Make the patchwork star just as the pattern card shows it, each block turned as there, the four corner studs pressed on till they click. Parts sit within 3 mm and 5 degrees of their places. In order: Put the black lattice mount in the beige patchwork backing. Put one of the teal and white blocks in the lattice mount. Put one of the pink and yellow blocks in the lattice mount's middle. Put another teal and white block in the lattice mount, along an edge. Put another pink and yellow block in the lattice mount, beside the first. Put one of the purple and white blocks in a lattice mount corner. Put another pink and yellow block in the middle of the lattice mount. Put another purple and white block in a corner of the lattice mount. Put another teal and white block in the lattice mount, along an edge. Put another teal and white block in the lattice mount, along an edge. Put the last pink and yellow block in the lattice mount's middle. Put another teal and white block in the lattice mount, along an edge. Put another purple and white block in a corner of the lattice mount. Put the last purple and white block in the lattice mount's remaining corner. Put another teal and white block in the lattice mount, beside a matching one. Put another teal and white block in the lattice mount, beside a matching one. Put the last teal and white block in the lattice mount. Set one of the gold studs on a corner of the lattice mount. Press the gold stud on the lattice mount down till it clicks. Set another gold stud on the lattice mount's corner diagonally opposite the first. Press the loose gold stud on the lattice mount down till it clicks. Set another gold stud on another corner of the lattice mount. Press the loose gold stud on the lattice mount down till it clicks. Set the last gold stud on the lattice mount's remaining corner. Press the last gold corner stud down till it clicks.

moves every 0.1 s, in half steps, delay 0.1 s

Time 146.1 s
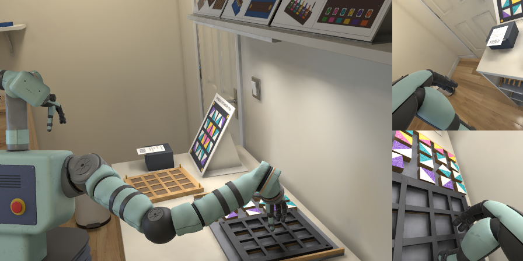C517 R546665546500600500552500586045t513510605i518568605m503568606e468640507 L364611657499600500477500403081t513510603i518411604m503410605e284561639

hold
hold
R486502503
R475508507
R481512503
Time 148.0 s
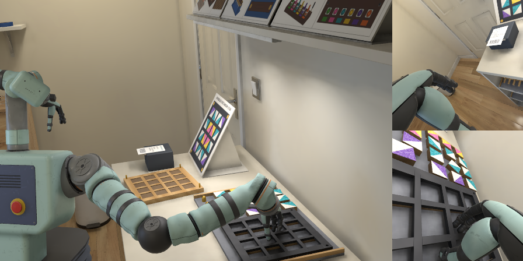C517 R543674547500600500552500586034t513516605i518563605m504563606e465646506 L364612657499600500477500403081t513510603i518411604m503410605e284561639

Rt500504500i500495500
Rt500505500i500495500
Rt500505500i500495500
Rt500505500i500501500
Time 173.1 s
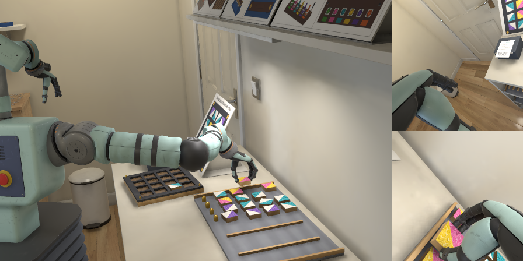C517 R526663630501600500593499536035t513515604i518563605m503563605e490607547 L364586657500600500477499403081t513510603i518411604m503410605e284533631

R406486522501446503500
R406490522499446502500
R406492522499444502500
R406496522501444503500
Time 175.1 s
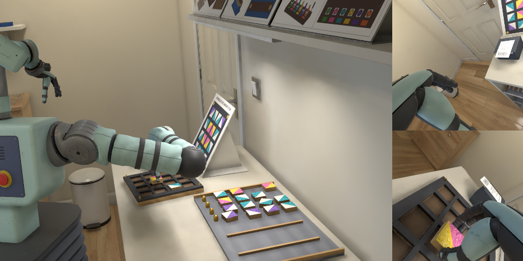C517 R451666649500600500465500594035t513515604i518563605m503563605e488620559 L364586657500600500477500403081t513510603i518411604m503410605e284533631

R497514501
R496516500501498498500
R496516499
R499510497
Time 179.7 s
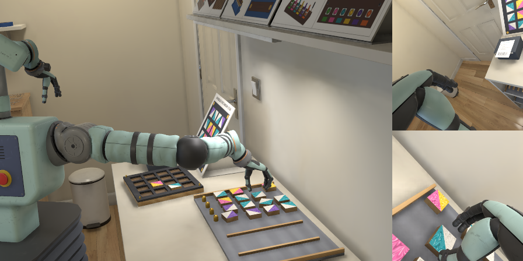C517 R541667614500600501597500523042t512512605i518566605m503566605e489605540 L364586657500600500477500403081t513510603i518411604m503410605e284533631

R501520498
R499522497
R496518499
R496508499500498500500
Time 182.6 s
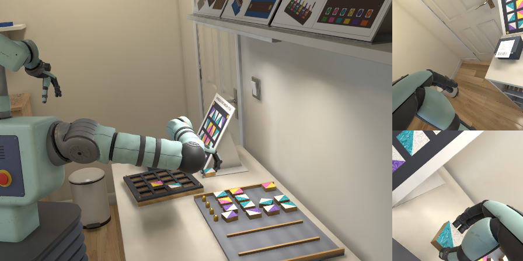C517 R495662651500600499595500531035t513515605i517563605m503563605e486621570 L364586657499600500477500403081t513510603i518411604m503410605e284532631

R405508575502496501500
R405512573502494501500
R419512559
R444506540502496501500t500515497i500492499m501495499
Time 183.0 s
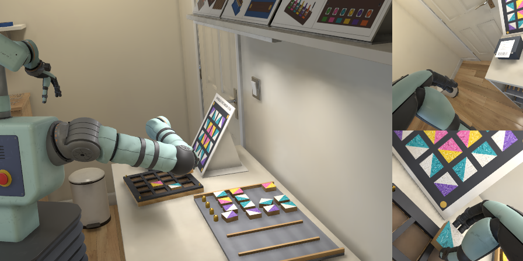C517 R475665667500600499594500534035t512515605i517563605m503563605e477628588 L364586658500600500477499403081t513510603i518411604m503410605e284532631

R468502522
R486498508
hold
hold
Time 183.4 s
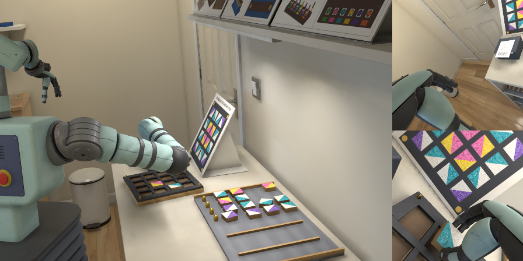C517 R471666671500600500594500535035t512515605i518563605m504563606e474629591 L364586657500600500477500403081t513510603i518411604m503410605e284532631

R499498497501500498500
hold
hold
hold
R499504497499502502500
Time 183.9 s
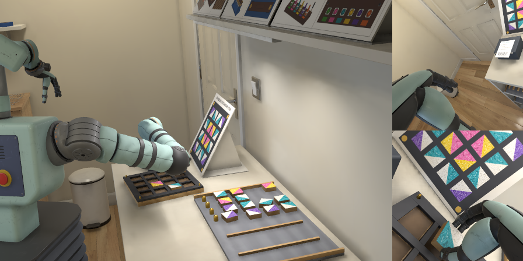C517 R471666671501600500594499535035t512515605i518563605m504563606e474630591 L364586658500600500477499403081t513510603i518411604m503410605e284532631

R498514499
R498516499
R498514499
R496508499t502514497
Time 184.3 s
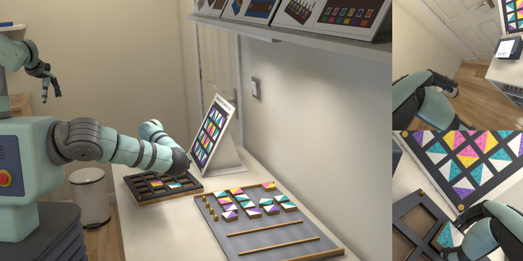C517 R471669671500600500594500535035t512515605i518563605m504563606e473631591 L364586658500600500477499403081t513510603i518411604m503410605e284532631

R497504497
R499500497
hold
hold
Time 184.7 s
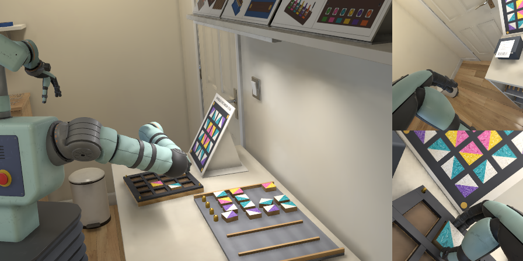C517 R471671671500600500594500535035t513515604i518563605m504563606e473631591 L364586657500600500477499403081t513510603i518411604m503410605e284532631

R498496499
hold
R498496499
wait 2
Rt501511498i500493499m500496499
Rt500504500i500498500m500499500
Rt500499500i500501500m500501500
Rt500499500i500501500m500501500
Rt500499500i500502500m500502500
Rt500498500i500502500m500502500
Rm500502500
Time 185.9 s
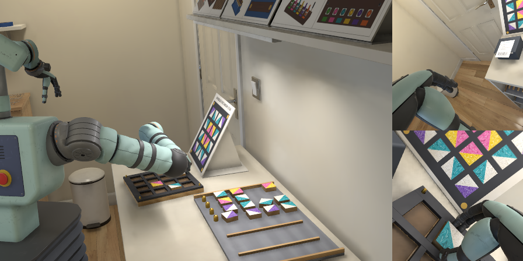C517 R471671671500600500594500535040t513513605i518565606m504565606e473631591 L364586657500600500477499403081t513510603i518411604m503410605e284532631

hold
R498494499
R498484499
R499474497499500497500
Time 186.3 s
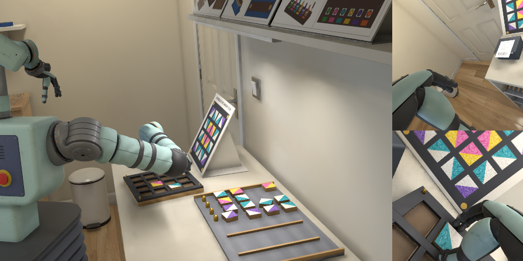C517 R471670671500600500594500535042t513512605i518566606m504567606e473631591 L364586658500600500477499403081t513510603i518411604m503410605e284532631

R503468493
R513468483
R535470464500502500500t500501500m500499500
R559470441500504500500
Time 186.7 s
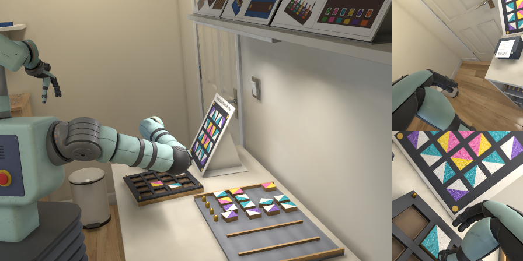C517 R475664667501600500594499534042t513512605i518566606m504567606e477628588 L364586658500600499477499403081t513510603i518411604m503410605e284532631

R576478426500504500500
R585488417500506500500
R590496417500506500500
R590500417498506499500
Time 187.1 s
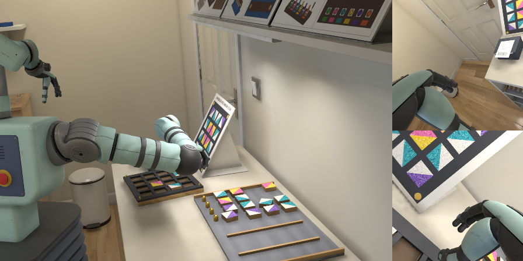C517 R494661650500600500595499530041t513513605i518566606m504566606e486621569 L364586657500600500477499403081t513510603i518411604m503410605e284532631

R588506416498506499500
R585512417500504500500
R584516421500504500500
R577518427498506499500
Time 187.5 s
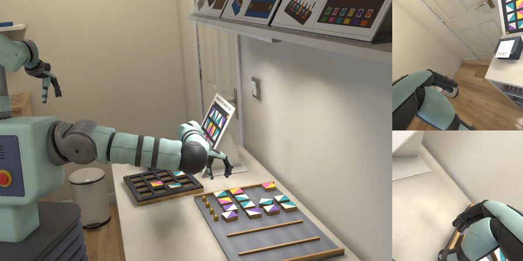C517 R514665632500600500596500527041t513513605i518566606m504566606e489612550 L364586657500600500477499403081t513510603i518411604m503410605e284533631

R558514445
R535508464501502498500
R515502482
hold
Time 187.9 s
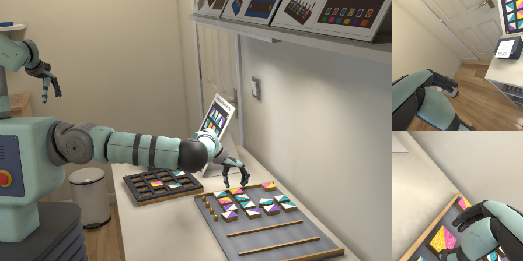C517 R523667623501600500597499525041t513513605i518566606m504566606e489609544 L364586657500600500477499403081t513510603i518411604m503410605e284533631

hold
R496498499
R496500499t500498500i500502500m500502500
R496508499499502502500
R498518499i500501500
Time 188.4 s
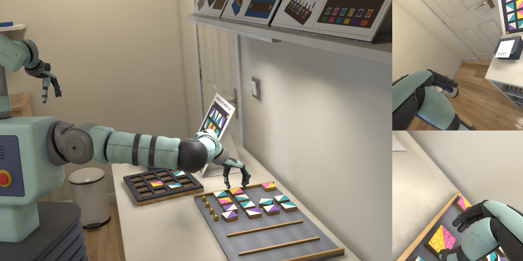C517 R523668623501600500597499525043t513512605i518567606m504567606e489610544 L364586657500600500477499403081t513510603i518411604m503410605e284533631

R498522499
R496520499
hold
R498500499
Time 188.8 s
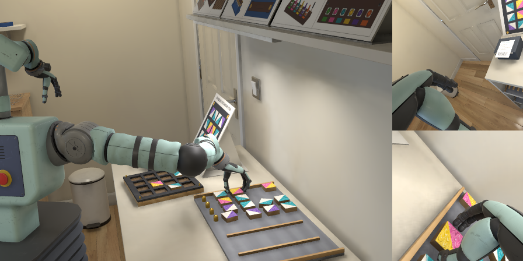C517 R523673623500600499597500524044t513511605i518568606m504568606e489613545 L364586658500600500477499403081t513510603i518411604m503410605e284533631

hold
hold
R497496497t500503500i500497500m500496500
Rt500505500i500495500m500494500
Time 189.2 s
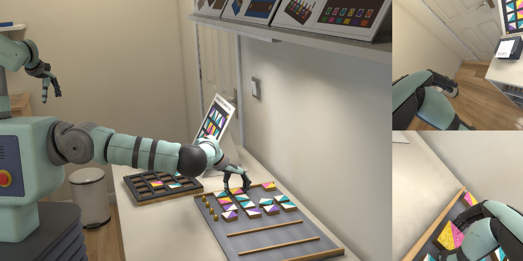C517 R523674623500600499597500524043t513511605i518567606m504567606e489613545 L364586657500600500477499403081t513510603i518411604m503410605e284533631

Rt500505500i500495500
Rt500505500i500494500m500494500
Rt500502499i500498499m500498499
R498496499t500508499i500496499m500497499
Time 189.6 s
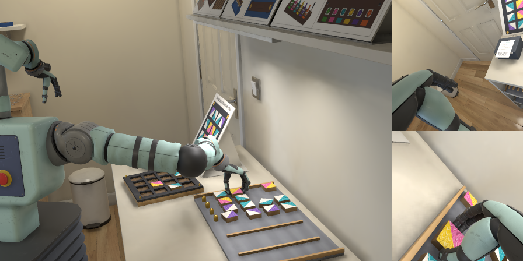C517 R523674623500600499597500524037t513513605i518563606m504563606e489613545 L364586657500600500477499403081t513510603i518411604m503410605e284533631

Rt501514497i499493498m500496498
Rt501516497i499492498
R498494499m500494498
R498480499i500491499
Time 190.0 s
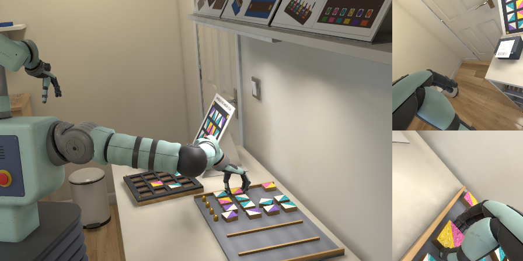C517 R523673623500600499597500524035t513515604i517563605m503563605e489613545 L364586657500600500477499403081t513510603i518411604m503410605e284533631

R496468499
R484464502
R470462512503498499500
R442464527
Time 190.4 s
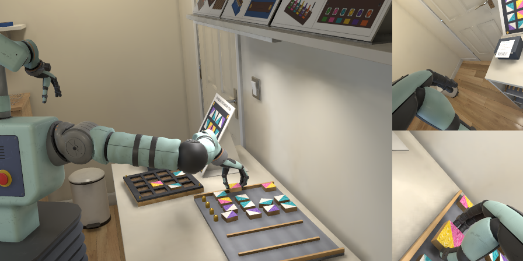C517 R520667625500600500597500525035t513515604i518563605m503563605e489609545 L364586657500600500477499403081t513510603i518411604m503410605e284533631

R416466540500496500500
R398476547
R390484552499496502500
R387488553499494502500
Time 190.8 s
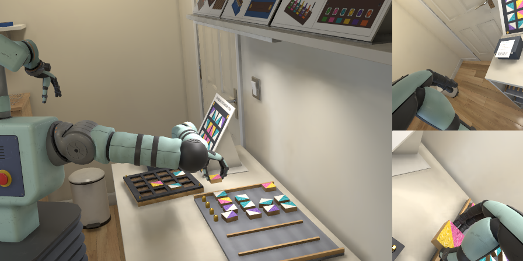C517 R499662635500600500596500527035t513515604i518563605m503563605e489614554 L364586658499600500477499403081t513510603i518411604m503410605e284533631

R387492553500494500500
R387498553500496500500
R387500553499496502500
R387504553501494503500
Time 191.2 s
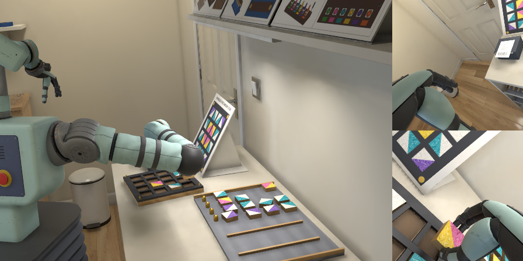C517 R475662647500600500595500531035t513515604i518563605m503563605e485623573 L364586657499600500477500403081t513510603i518411604m503410605e284532631

R388508551502494501500
R394510547500494500500
R406510543
R430508531
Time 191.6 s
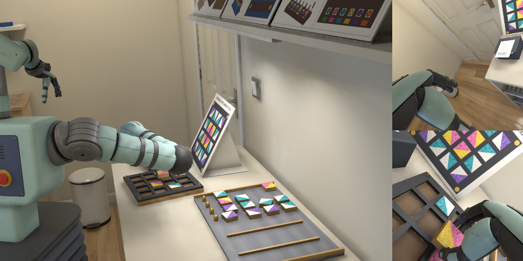C517 R452665659500600500594500534035t513515604i518563605m503563605e475628591 L364586658500600500477499403081t513510603i518411604m503410605e284532631

R457504518502498501500e484492537
R480500507
hold
R499496497
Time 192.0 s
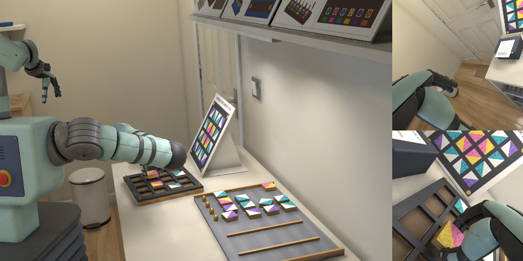C517 R446666661500600501594499535035t513515604i518563605m503563605e473627596 L364586658500600500477499403081t513510603i518411604m503410605e284533631

hold
R499498497
R499506497500498500500
R499512497497494501500
R499516497
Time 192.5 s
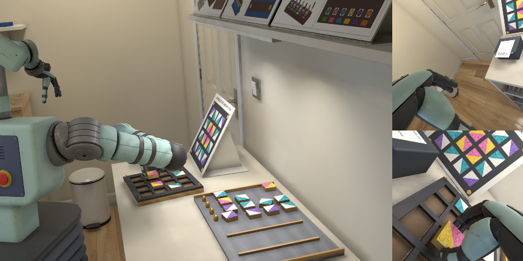C517 R446667661500600500593500536035t513515604i518563605m503563605e472629595 L364586658500600500477499403081t513510603i518411604m503410605e284533631

R499514497t500514497
R499510497
R499504497
R499500497
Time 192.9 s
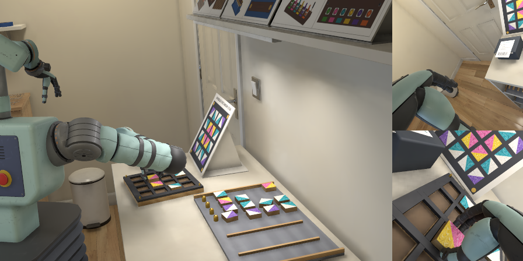C517 R446671661500600499593501538035t512515604i518563605m503563605e472630594 L364586658500600500477499403081t513510603i518411604m503410605e284533631

hold
hold
R498496499503502499500
R500496500
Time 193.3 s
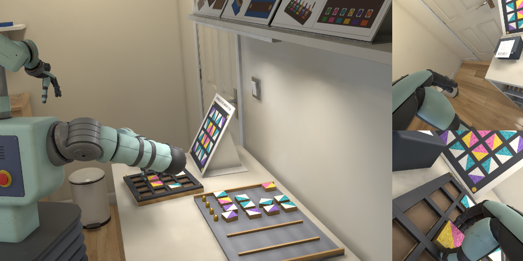C517 R446671661500600500593500537035t512515604i518563605m503563605e472631594 L364586657500600500477499403081t513510603i518411604m503410605e284533631

hold
R498496499
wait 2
Rt500511499i500493499m500496500
Rt500504500i500498500m500499500
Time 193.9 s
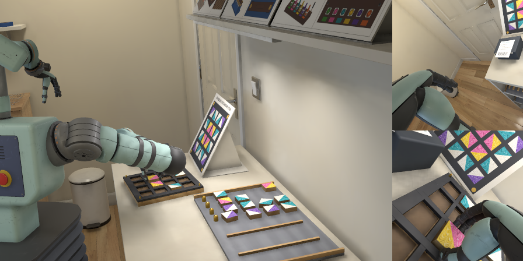C517 R446671661500600500593500537035t512515604i518563605m503563605e472631594 L364586658500600500477499403081t513510603i518411604m503410605e284533631

Rt500499500i500501500m500501500
Rt500499500i500501500
Rt500498500i500502500m500502500
hold
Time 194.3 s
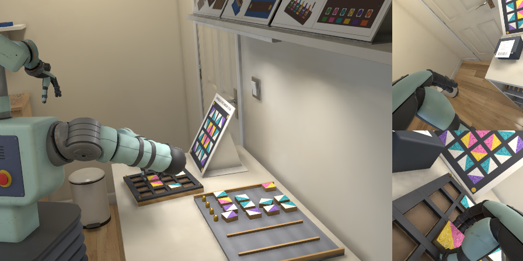C517 R446671661500600500593500537039t512513604i518564606m503564606e472631594 L364586658500600500477499403081t513510603i518411604m503410605e284533631

hold
Ri500501500
R499494497t501500500
R499484497
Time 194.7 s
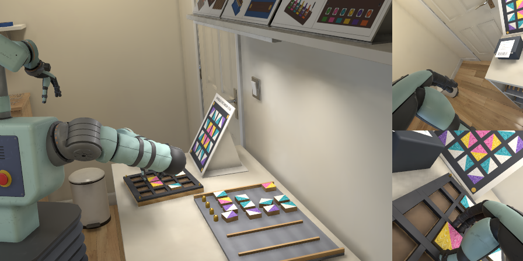C517 R446671661500600500593500537041t512512605i518566606m503565606e472630594 L364586658500600500477499403081t513510603i518411604m503410605e284533631

R499474497
R505470493m500501500
R514470486
R540470468498502499500
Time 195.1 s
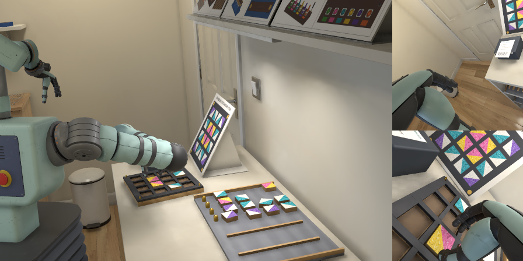C517 R448665660500600501593500537041t513512605i518566606m503566606e474627594 L364586658500600500477499403081t513510603i518411604m503410605e284533631

R567474449
R585480434500504500500e548478414
R595486427
R598492424498504499500
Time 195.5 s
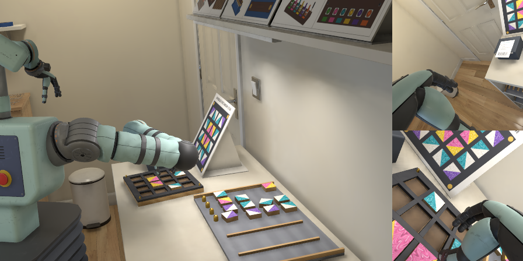C517 R466661647500600501594500535041t513512605i518566606m503566606e485621575 L364586657500600500477499403081t513510603i518411604m503410605e284533631

R597494426499504497500
R597496426501504498500
R595498425500506500500
R595498425
